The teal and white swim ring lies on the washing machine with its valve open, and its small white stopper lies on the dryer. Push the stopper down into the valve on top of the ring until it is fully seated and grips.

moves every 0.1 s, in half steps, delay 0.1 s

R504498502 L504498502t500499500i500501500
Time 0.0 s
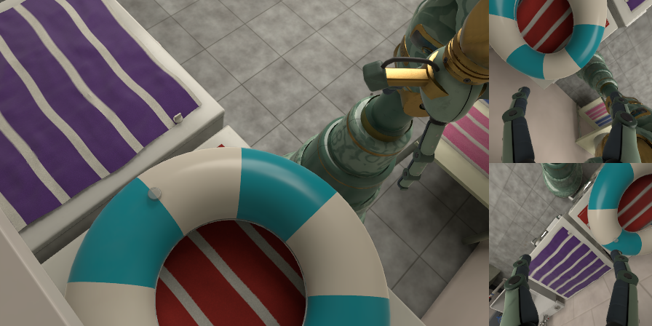C565 R505568348500600500497500400083t500451596i500549597e549538393 L541569288500600500503500600083t500550596i500451597e599539266

L502506503504502505500t500490500i500512500
L504520505512504513500t500488500
L504548509517502517500t500489500i500511500
L503576515520500520500t500492499i500510499
L499592523517500520500t500493500i500511500
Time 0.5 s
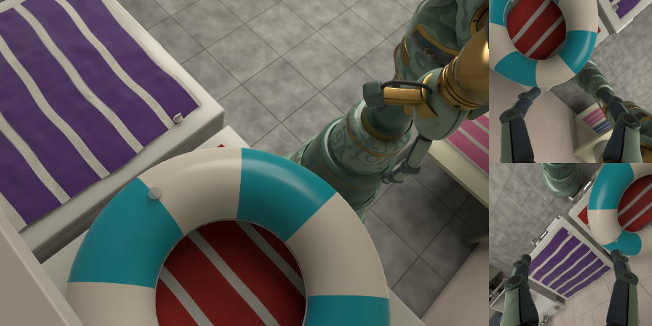C565 R505568348500600500497500400083t500450596i500549597e549538393 L541579290488599512505489599061t500537597i500464597e601552259

L494598529516500518500i500511500e511566477
L490600534514498517500t500495500i500512500
L487598537512496516500t500494500i500512500
L479594540511496515500t500493500i500511500
L471588545509494513500t500492500i500505500
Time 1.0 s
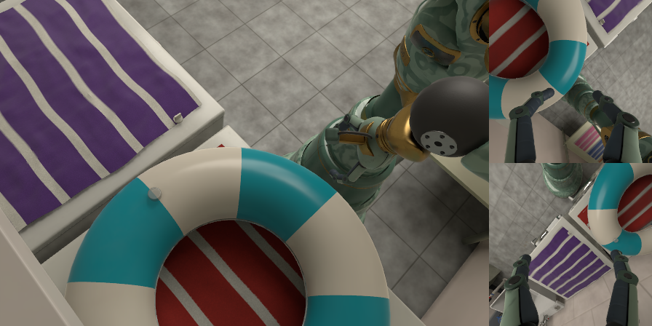C565 R505568348500600500497500400083t500450596i500549597e549538393 L536606299473593523506477597036t500528597i500481597e602563255

L461578553505492511500t500493500i500504500
R502500503 L452568560503490510500t500495499i500508498
L444556565501488509500t500482494i500528486e404652520
L437544570497488507500t500495500i500501500e398646547
L433536575495488506500t500498500i500499501e398618564
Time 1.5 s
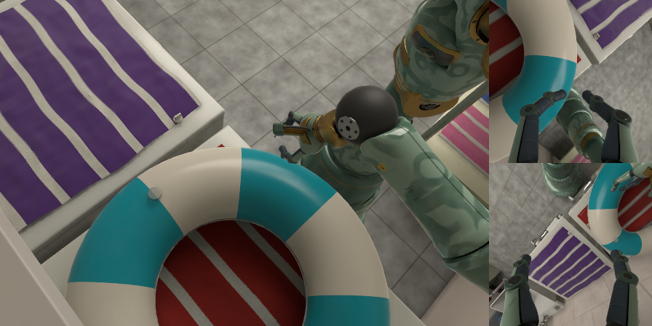C565 R505568348500600500497500400083t500451596i500549597e549538393 L522624314463590523499475597001t500512594i500499591e579595259

L433532578495486506500t500504503i500485506
L436532578494486505500
L437536577491486504500
L441542575490486503500
L442548574490484503500i500499500
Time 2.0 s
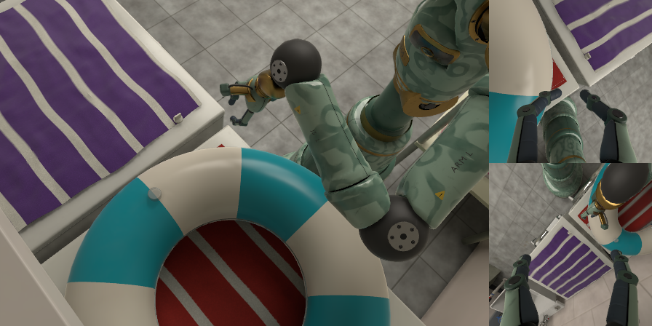C565 R505568348500600500497500400083t500450596i500549597e549538393 L502635337458590509485483597020t500516597i500485597e557614281

L447558570488484504500
L451566565488486504500
L455572560488486504500e481534593
L460578554488484504500e498544603
L467576543488484504500e506540597
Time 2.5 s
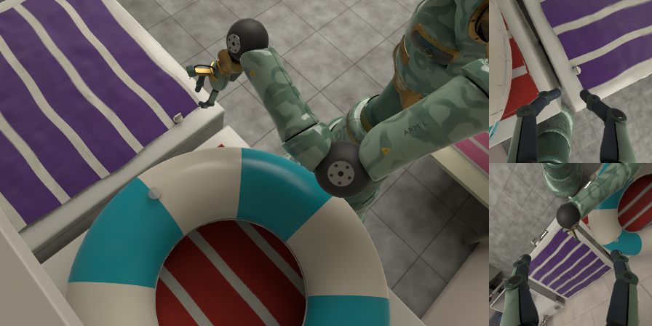C565 R505568348500600500497500400083t500450596i500549597e549538393 L490653351455589494473492596020t500516597i500485597e550623306

L472570530488486504500e504524581
L480554517488488504500e503512562
L487534507491490504500e502504543
L494518502495494504500e500500524
Le498500511
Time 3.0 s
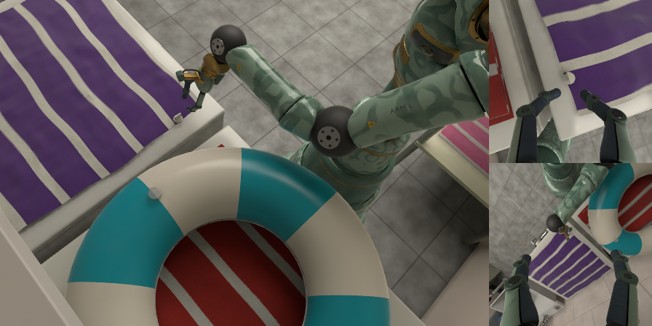C565 R505568349500600500497500400083t500450596i500549597e549538393 L484666356454587482463500593020t500516597i500485597e551627321

hold
hold
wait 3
L504496499
hold
hold
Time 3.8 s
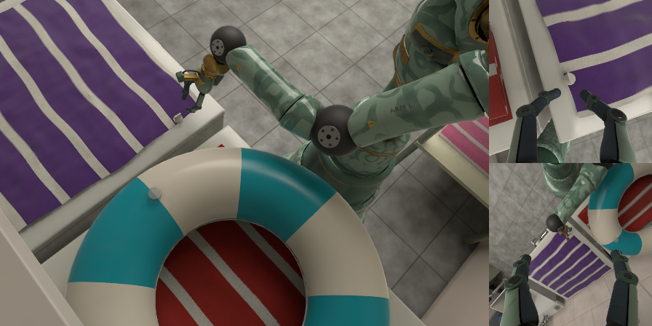C565 R505568348500600500497500400083t500450596i500549597e549538393 L484666355453587482463500593020t500516597i500485597e551627320

hold
L502504499
L498510497
L491522494
L485532493
L484532492
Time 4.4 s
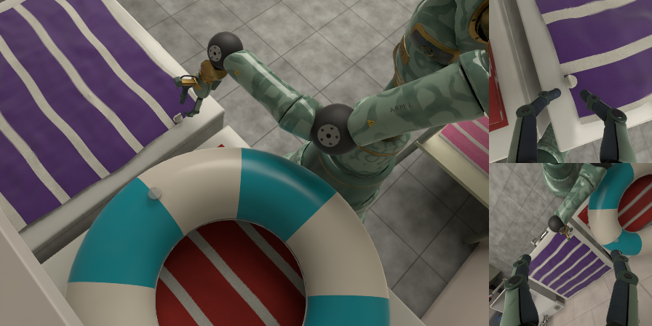C565 R505568348500600500497500400083t500450596i500549597e549538393 L482671354454587482463500593020t500516597i500485597e551627322

L488526494
L492520496
L496512498
hold
L503498500499500498500
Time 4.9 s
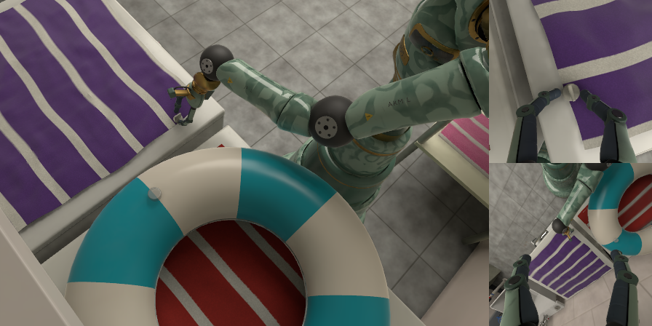C565 R505568349500600500497500400083t500451596i500549597e549538393 L479676353454587482463500593020t500516597i500485597e550626324

hold
L503498500500500500500
Lt500494500i500505500
hold
Lt500494500i500505500
Lt500494500i500505500
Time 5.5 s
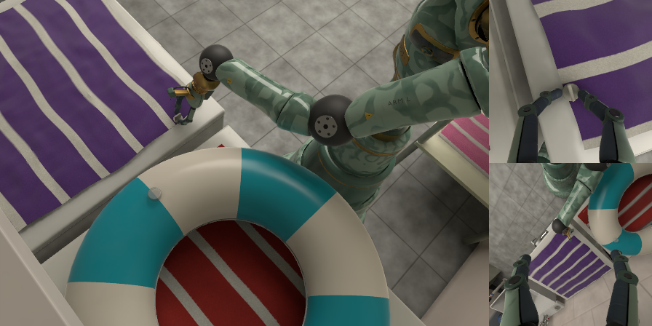C565 R505568349500600500497500400083t500450596i500549597e549538393 L480676353454587482463500593011t500510597i500489597e550626325

Lt500494500i500505500
Lt500494500i500505500
Lt500495500i500506500
Lt500498499i500502499
Lt500495497i500509496
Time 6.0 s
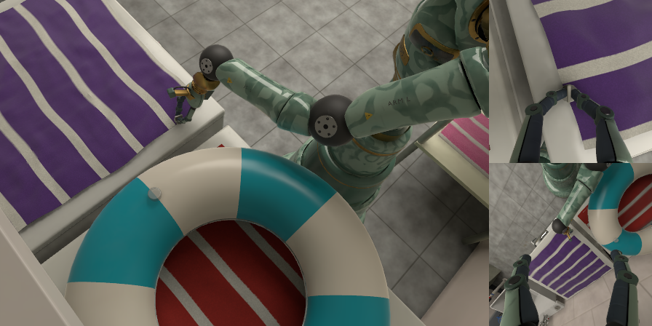C565 R505568349500600500497500400083t500450596i500549597e549538393 L480676353454587482463500593001t500505597i500492598e550626325

Lt500491494i500515492
L502494499t500488493i500517490
L502482499t500489494
L502466499
L504438495
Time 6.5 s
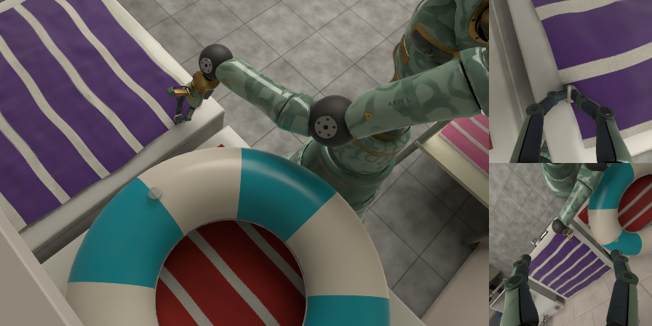C565 R505568349500600500497500400083t500450596i500549597e549538393 L479674353454587482463500593000t500504596i500494596e550626323

L503412488e487486468
L504402478e485480462
L505400466e486478461
L506404454e488478457
L506412444e490478453
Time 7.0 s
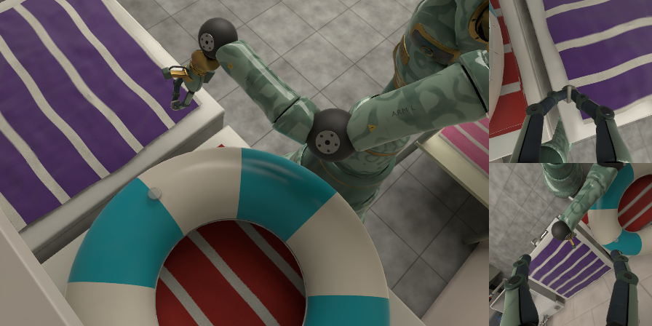C565 R505568348500600500497500400083t500450596i500549597e549538393 L480650347454587482463500593000t500504596i500494596e547622312

L507420431
L507432418
L507446411
L508460405
L509476400e522484432
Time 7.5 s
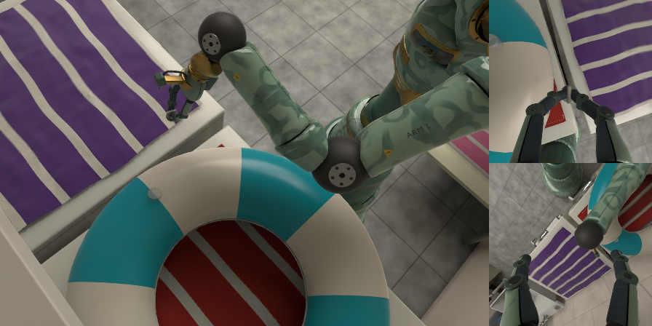C565 R505568348500600500497500400083t500450596i500549597e549538393 L481632325454587482463500593000t500504596i500494596e549617296

L509488400
L507498411
L506506426
L506508451
L505504472
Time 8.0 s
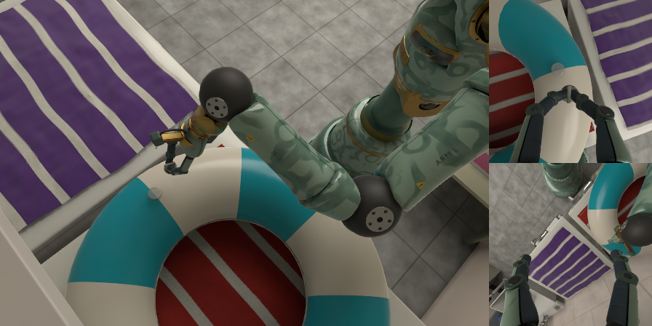C565 R505568348500600500497500400083t500450596i500549597e549538393 L483631301454587482463500593000t500504596i500494596e556615283

L502500489
hold
hold
L504498502
hold
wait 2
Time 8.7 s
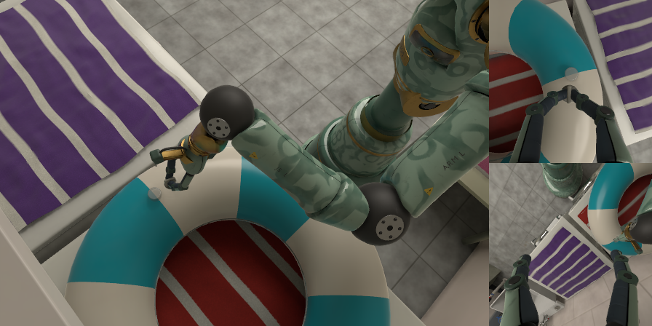C565 R505568348500600500497500400083t500450596i500549597e549538393 L483631298454587482463500593000t500504596i500494596e557615282

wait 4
L502498503
hold
L502498503
hold
L502498503
hold
L498500501
L493502497
L485504496
L479506495
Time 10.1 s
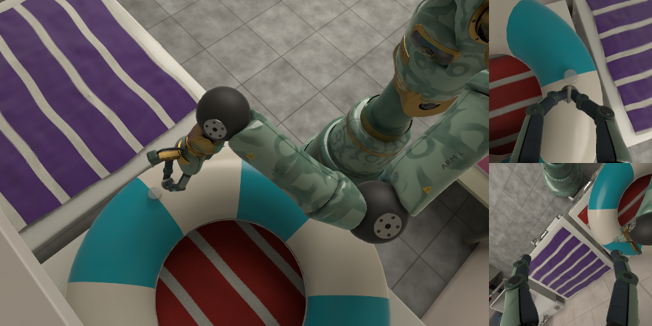C565 R505568348500600500497500400083t500451596i500549597e549538393 L480632298454587482463500593000t500504596i500494596e556615283

L478508494
L481510494
L488510497
L494508499
L500508500
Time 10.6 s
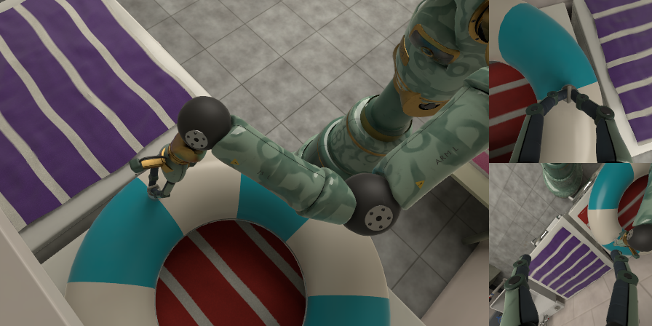C565 R505568348500600500497500400083t500450596i500549597e549538393 L476635296454587482463500593000t500504596i500494596e554615285

L504510502
L504510502
L502508503
L502506503
L504508502
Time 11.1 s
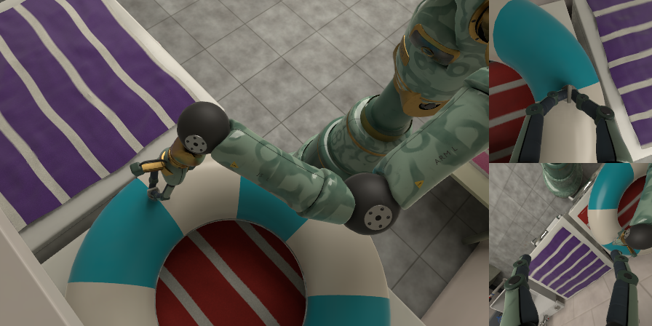C565 R505568348500600500497500400083t500450596i500549597e549538393 L476638296454587482463500593000t500504596i500494596e554616286

L503510500
L503512500
hold
hold
L503502500
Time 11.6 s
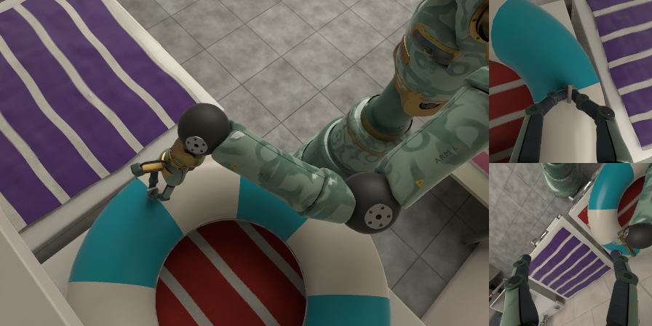C565 R505568349500600500497500400083t500450596i500549597e549538393 L475638296453587482463500593000t500504596i500494596e554616286

L504496502
L504490502
L504488502
L504490502
hold
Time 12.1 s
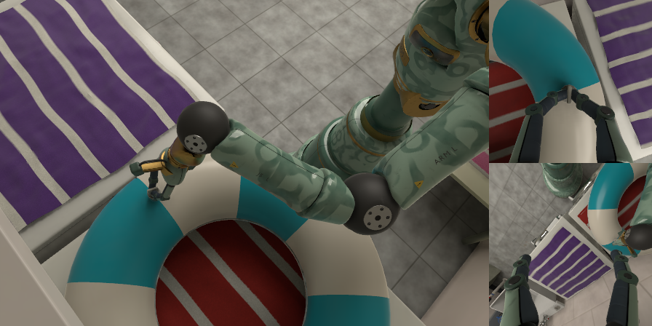C565 R505568348500600500497500400083t500450596i500549597e549538393 L476637296454587482463500593000t500504596i500494596e554615286

hold
hold
L501498502t500494498i500508497
L501502502t500500499i500501500
L502500503t500502500i500498500
L505496504t500504500i500496500e498494497
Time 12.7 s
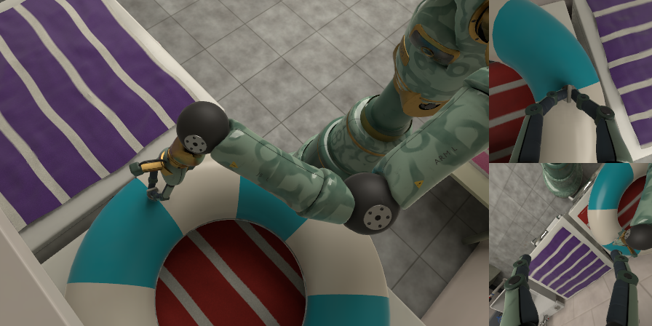C565 R505568348500600500497500400083t500450596i500549597e549538393 L475637296454587482463500593002t500505596i500493597e554616286

L508488504t500512500i500489500
L514478505t500524500i500477500
L520464508t500532500i500468500
L527454510t500533500i500467500
L529448513
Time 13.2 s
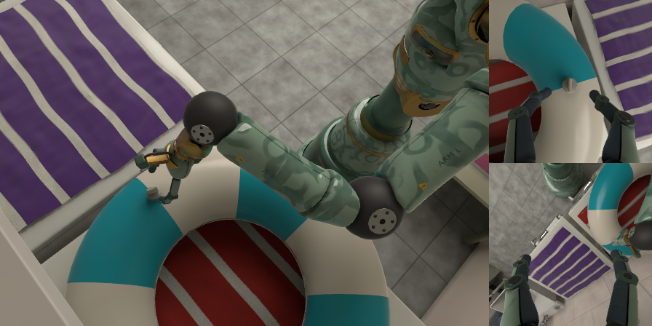C565 R505568348500600500497500400083t500450596i500549597e549538393 L479630298454587482463500593063t500537597i500463598e555614283

L529448513t500512499
L524456510t500504499
L519468509
hold
L505494504
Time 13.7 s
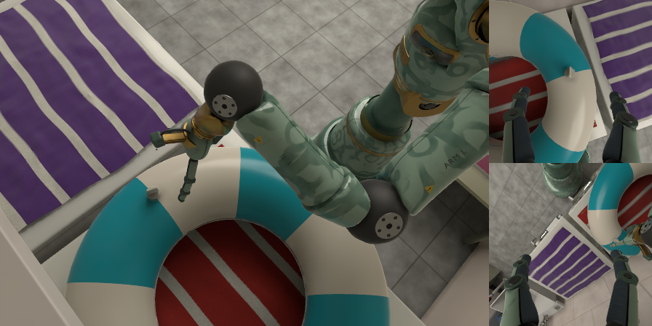C565 R505568348500600500497500400083t500450596i500549597e549538393 L484621300454587482463500593083t500549596i500451597e554612282

hold
hold
hold
hold
hold
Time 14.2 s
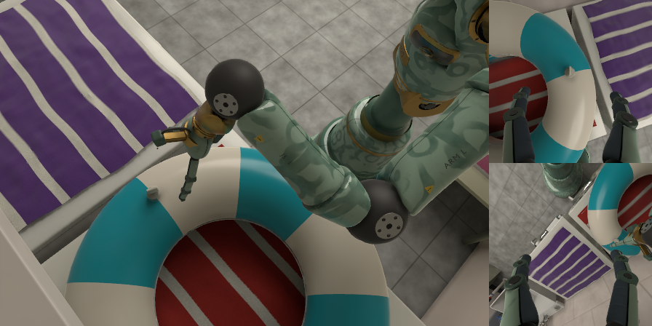C565 R505568348500600500497500400083t500450596i500549597e549538393 L484621300454587482463500593083t500550596i500451597e554612282

hold
hold
hold
hold
hold
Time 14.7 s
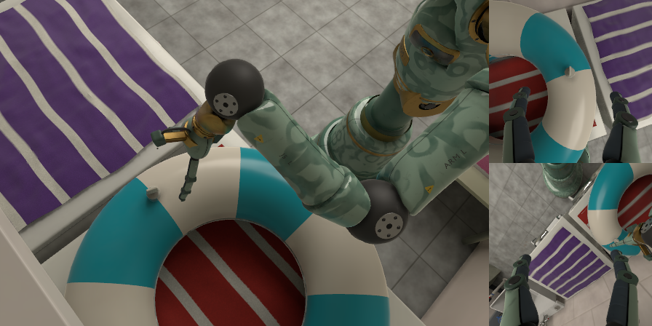C565 R505568348500600500497500400083t500450596i500549597e549538393 L484621300454587482463500593083t500550596i500451597e554612282

done
